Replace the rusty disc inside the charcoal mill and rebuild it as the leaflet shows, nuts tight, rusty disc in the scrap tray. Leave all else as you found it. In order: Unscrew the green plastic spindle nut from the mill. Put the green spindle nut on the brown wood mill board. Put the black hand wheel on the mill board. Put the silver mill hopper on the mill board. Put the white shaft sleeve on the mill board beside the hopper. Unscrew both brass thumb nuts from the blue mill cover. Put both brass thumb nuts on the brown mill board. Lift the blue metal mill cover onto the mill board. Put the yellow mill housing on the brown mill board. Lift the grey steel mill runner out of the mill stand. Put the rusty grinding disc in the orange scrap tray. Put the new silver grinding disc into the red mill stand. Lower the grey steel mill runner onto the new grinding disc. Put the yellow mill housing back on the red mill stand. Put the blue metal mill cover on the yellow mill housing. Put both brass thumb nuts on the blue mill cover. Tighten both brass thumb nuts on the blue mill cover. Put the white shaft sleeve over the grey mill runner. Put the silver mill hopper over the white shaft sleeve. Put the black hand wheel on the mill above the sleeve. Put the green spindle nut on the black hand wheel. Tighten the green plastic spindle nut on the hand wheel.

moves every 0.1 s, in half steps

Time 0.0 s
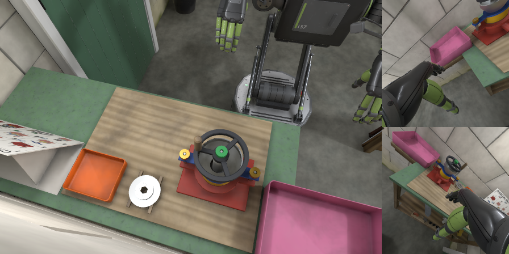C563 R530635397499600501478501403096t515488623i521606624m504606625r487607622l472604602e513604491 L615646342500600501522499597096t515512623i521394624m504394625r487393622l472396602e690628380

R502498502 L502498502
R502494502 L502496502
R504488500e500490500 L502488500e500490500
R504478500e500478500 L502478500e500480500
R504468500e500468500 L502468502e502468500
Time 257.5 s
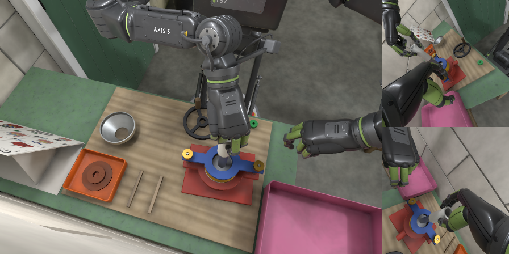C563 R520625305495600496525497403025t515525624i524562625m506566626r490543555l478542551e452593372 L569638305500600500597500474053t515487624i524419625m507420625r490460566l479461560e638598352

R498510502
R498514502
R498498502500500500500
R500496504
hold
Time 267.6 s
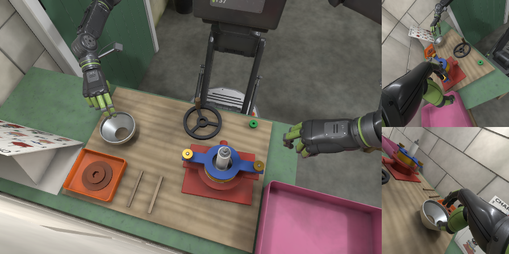C563 R430671353516587453528450418045t515517624i524577625m506577625r490541566l478539559e420641469 L568638305500600500597500474053t515487624i524419625m507420625r490460566l479461560e638598352

hold
hold
R498502510t500502500i500499500m500497500 Lt500503500i500498500m500497500
R493508520t500511500i500489500m500489500 Lt500514500i500486500m500485500
R493518524t500505499i500499500m500498499l501500500 Lt500525498i500476499m500474500
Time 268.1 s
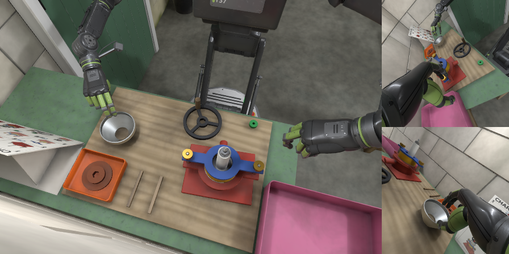C563 R430672355516587453528450418039t515520624i524574625m506573626r490541566l478539559e421641470 L568638305500600500597500474061t515491625i524415626m507415625r490460566l479461560e638598352

R495528520t500503500i500498500m500496500
R497534512t500503500i500496500m500496500 Lm500488500
R500532504t500502500i500496500m500496500 Li500497500
R500526500t500503500i500496500m500496500 Lt500501500
R500518500t500501500i500500501
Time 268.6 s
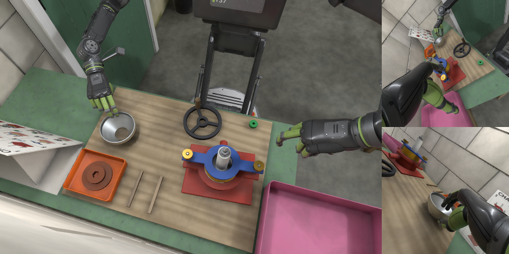C563 R429680357516587453528450418028t515525624i524569625m506567625r490541566l479539559e426647472 L568638305500600500597500474096t515512623i524395624m507393625r490460566l479461560e638598352

Rt500507499i500497500m500496499r500500498l500500499
Rt500501500i500499500m500499500r500499500l500500501
Rt500507499i500495499m500496499r500500499l500500499 Li500498499
Rt500501500i500498500m501500500r500500501l500500501
Rt501507499i499495499m500497499r500501498l500500499
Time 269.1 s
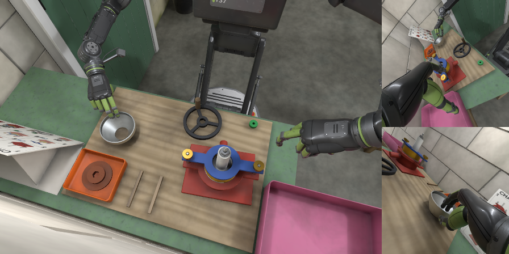C563 R429681357516587453528450418018t515531623i524565625m506563625r490540565l479539559e426647472 L568638305500600500597500474096t515512623i523398625m507393625r490460566l479461560e638598352

Rt500496501i500501500m500503501r500500501l500500501
hold
Rt499495501
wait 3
Rt500505500i500496500m500495500
hold
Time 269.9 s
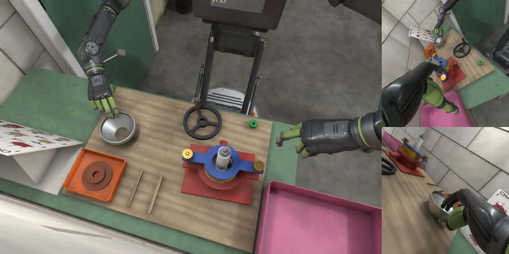C563 R429681357516587453528450418019t515530624i524564625m506564626r490540566l479539560e426647472 L568638305500600500597500474096t515512623i523398626m507393625r490460566l479461560e638598352

Rt500505500i500496500m500494500
Rt500504500i500496500m500494500
Rt500504500i500496500m500494500
Rt500504500i500496500m500494499
Rt500504500i500496500m500494499
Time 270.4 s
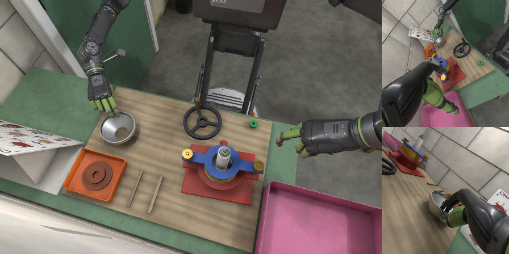C563 R429681357516587453528450418005t515537624i524558625m506555626r490540566l479539560e426647472 L568638305500600500597500474096t515512623i523398626m507393625r490460566l479461560e638598352

Rt500504500i500496500m500499499
Rt500499500i500496500
Rt500499500i500495500
Rt500505498i499498499m500496498
Rt501514495i499496497m500493497r500500497l500500498
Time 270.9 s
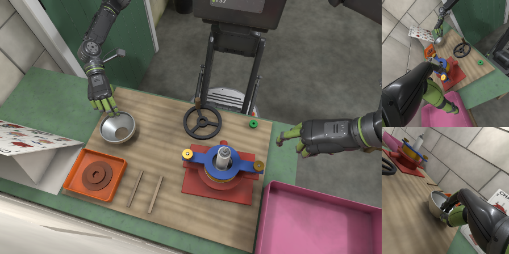C563 R429681357516587453528450418002t515537624i524554625m506555625r490540566l479539560e426647472 L568638305500600500597500474096t515512623i523398626m507393625r490460566l479461560e638598352

Rt502521492i498494496m499490496l501500497
Rt502520493i498492497r500500497
Ri498492497m499490495r500500497l501501497
Rt502517493i498491497r500500497
Rr500500497l500500498
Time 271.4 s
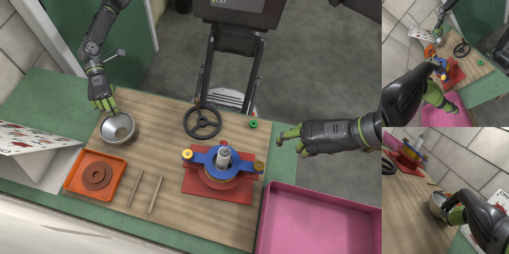C563 R429681357516587453528450418000t515541624i523555625m506554625r490540561l479540555e426647472 L568638305500600500597500474096t515512623i523398626m507393625r490460566l479461560e638598352

Rr500500497l500500498
hold
Rr500501497l500501498
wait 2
Rr499501499l500501498e516520497
Re532538491
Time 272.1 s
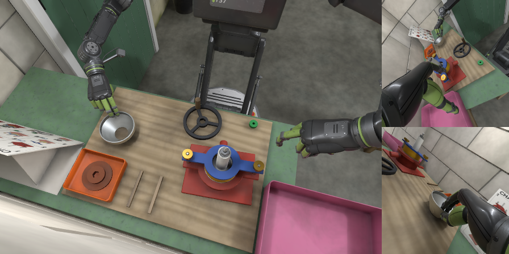C563 R429681357516587453528450418000t515540624i523554625m506554625r490541557l478541551e427649471 L568638305500600500597500474096t515512623i523398626m507393625r490460566l479461560e638598352

R502498502498500500500e541546488
Rm499489494r500502499e541544486
R500492502e535538484
R500478502e519522487
R502456502500498500500e496500494
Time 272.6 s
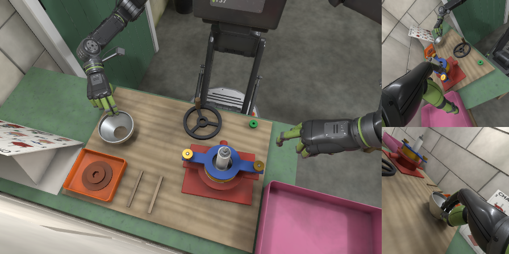C563 R429679357516587453528450418000t515540624i523555625m505554625r490543556l478542551e436658468 L568638305500600500597500474096t515512623i523398626m507393625r490460566l479461560e638598352

R502430502
R502408502
R502394504498498500500
R504388504498496500500
R506388500500496500500
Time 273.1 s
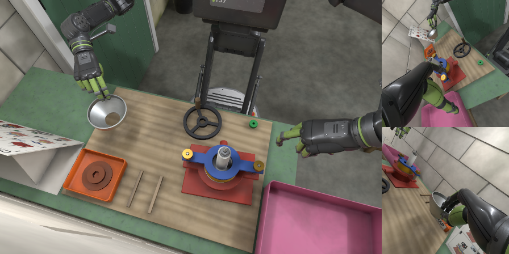C563 R429653357517587453530450419000t515540624i523555625m505554625r490543556l478542551e427650467 L568638305500600500597500474096t515512623i523398626m507393625r490460566l479461560e638598352

R512390497
R524392493500498500500
R541398488498496500500
R557410479498494500500
R571426469
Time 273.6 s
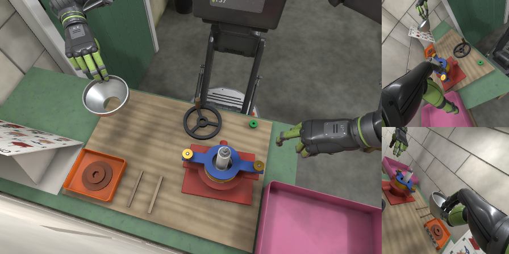C563 R439627352518587454533450420000t515540624i523555625m505554625r490543556l478542551e415636459 L568638305500600500597500474096t515512623i523398625m507393625r490460566l479461560e638598352

R584444464498496498500e466444444
R594464460498494498500e481472427
R598480456498494500500t501517494e498506408
R600490454498494500500e515530395
R602494452498494498500
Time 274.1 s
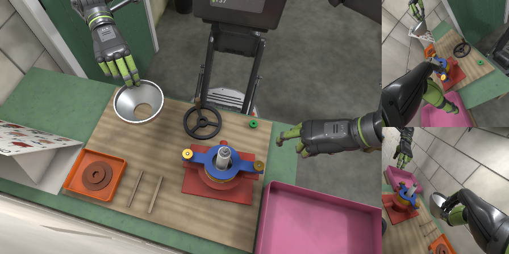C563 R464620341521587455537451421000t515540624i523555625m505554625r490543556l478542551e411631438 L568638305500600500597500474096t515512623i523398625m507393625r490460566l479461560e638598352

R602496452498494498500
R602498454498494500500
R602498456
R602496456498496500500
R600496456498494500500
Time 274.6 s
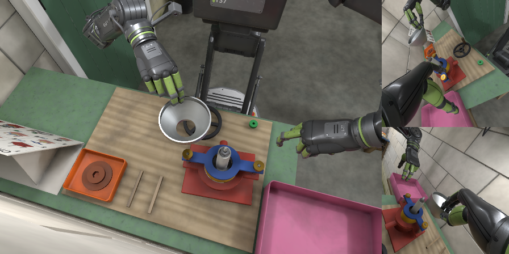C563 R492620328523587456540451423000t515540624i523555625m505554625r490543556l478542551e424637409 L569638305500600500597500474096t515512623i523398625m507393625r490460566l479461560e638598352

R598496456498494500500
R588498460
R574500467498496498500
R553508478
R529522489
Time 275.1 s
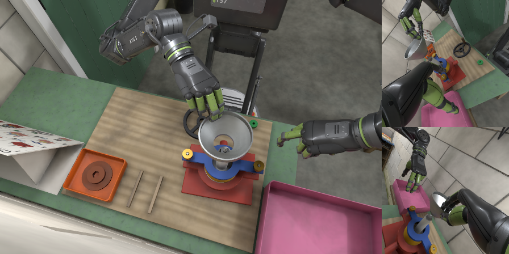C563 R512622318524587457543450425000t515540624i523555625m505554625r490543556l478542551e439638392 L569638305500600500597500474096t515512623i523398625m507393625r490460566l479461560e638598352

R508534498
R500532502498500500500
R498526502
R500524502
R500518502
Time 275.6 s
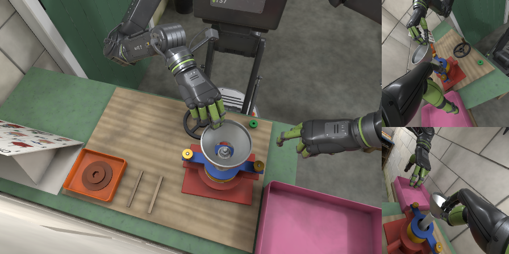C563 R512631318524587456543450425000t515540624i523555625m505554625r490543556l478542551e440643395 L569638305500600500597500474096t515512623i523397625m507393625r490460566l479461560e638598352

R498508504
hold
R498496504
hold
hold
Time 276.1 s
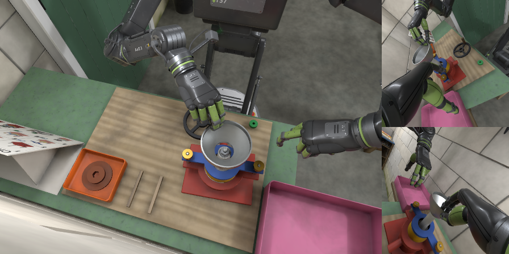C563 R512631318524587456543450425000t515540624i523555625m505554625r490543556l478542551e440644396 L569638305500600500597500474096t515512623i523397625m507393625r490460566l479461560e638598352

hold
hold
hold
R496496504
hold
hold
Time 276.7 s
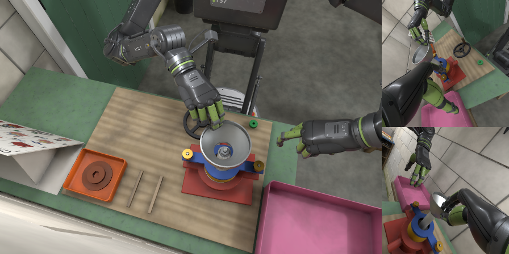C563 R512631318524587456543450425000t515540624i523555625m505554625r490543556l478542551e440644396 L569638305500600500597500474096t515512623i524397625m507393625r490460566l479461560e638598352

hold
hold
Rt501516494i498490496m500489494
hold
R502500504496500500500
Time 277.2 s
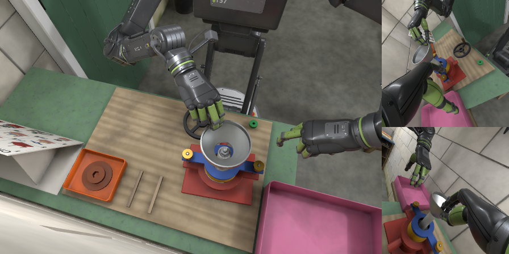C563 R512631318524587456543450425000t515540624i523554625m506554625r490543556l478542551e440644396 L569638305500600500597500474096t515512623i524397625m507393625r490460566l479461560e638598352

R506504506
R506506508496500500500
R502506506
R498508504
R498508502
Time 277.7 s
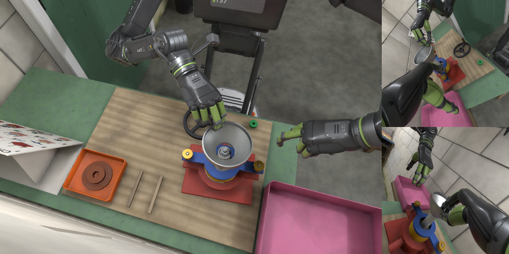C563 R513634319524586454543449426000t515540624i523554625m506554625r490543556l478542551e440646398 L569638305500600500597500474096t515512623i524397625m507393625r490460566l479461560e638598352

R498508502
R498506502
R498504504
hold
hold
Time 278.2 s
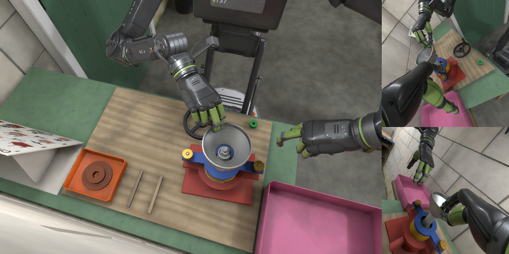C563 R513636319524586454543449426000t515540624i523554625m506554625r490543556l478542551e440647399 L569638305500600500597500474096t515512623i524397625m507393625r490460566l479461560e638598352

hold
hold
hold
R500508500504500502500
R502520498510500506500
